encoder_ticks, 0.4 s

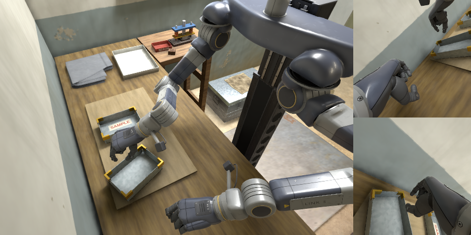R joints 0 49 -54 84 -9 -90 62, 590 -4 136, 27 -7 -96, 94 -20 28, 14, tips 15 26 124, 15 67 125, 7 44 74, -10 40 66, -21 39 59. L joints 81 87 -112 108 67 -14 15, 504 268 129, 31 -15 -94, -85 40 -34, 14, tips 18 -26 106, 17 -68 108, 6 -44 74, -10 -40 66, -21 -39 59. Torso joints 568. Base. Camera 609 437 761, -33 -61 -72, -88 48 0
2046,2601,1430,2999,1942,1024,2757,14,15,26,124,15,67,125,7,44,74,-10,40,66,-21,39,59,2970,3041,779,3272,2816,1893,2215,14,18,-26,106,17,-68,108,6,-44,74,-10,-40,66,-21,-39,59,568,0,0,2048

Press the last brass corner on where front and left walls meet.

2109,2596,1435,2960,2050,1194,2609,7,15,30,124,16,62,125,7,44,74,-10,40,67,-21,39,59,2970,3042,779,3272,2816,1893,2215,15,17,-27,106,18,-67,108,6,-44,74,-10,-40,66,-21,-39,60,568,0,0,2048
